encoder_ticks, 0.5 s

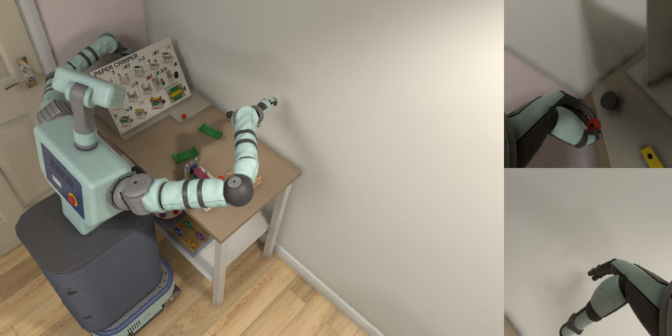R joints 107 81 -83 105 -140 50 -130, 647 -238 313, 47 7 -88, 87 13 48, 81, tips 13 -10 103, 18 89 104, 3 90 105. L joints 39 68 -8 68 81 -75 31, 588 572 87, 0 0 -100, -96 -27 0, 16, tips 13 -26 105, 20 -55 105, 5 -54 105. Torso joints 196. Base. Camera -255 -891 1363, 50 38 -78, 69 -72 9
3263,2967,1098,3240,459,2622,565,81,13,-10,103,18,89,104,3,90,105,2493,2826,1952,2819,2964,1193,2406,16,13,-26,105,20,-55,105,5,-54,105,196,0,0,2048

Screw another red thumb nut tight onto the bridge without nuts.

3263,2967,1098,3240,459,2622,565,81,13,-10,103,18,89,104,3,90,105,2601,2908,1969,2845,3153,1000,2370,1,14,-37,101,19,-50,104,5,-47,103,196,0,0,2048
